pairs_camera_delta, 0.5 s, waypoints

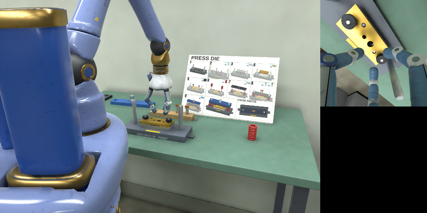R 6 12 1038, 2 94 33, 100 -2 0, 38, tips 0 -27 146, 23 14 147, -23 14 146. Base. Camera 469, -3 -94 -34

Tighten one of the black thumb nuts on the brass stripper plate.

position x=-53 y=-3 z=+22 rotation rx=-1.4 ry=-50.7 rz=-17.7 grip=-1 thumb thumb_x=+0 thumb_y=-1 thumb_z=+0 index index_x=+0 index_y=+0 index_z=+0 middle middle_x=+0 middle_y=+0 middle_z=+0 | base forward=+0 left=+0 turn_left=+0.0
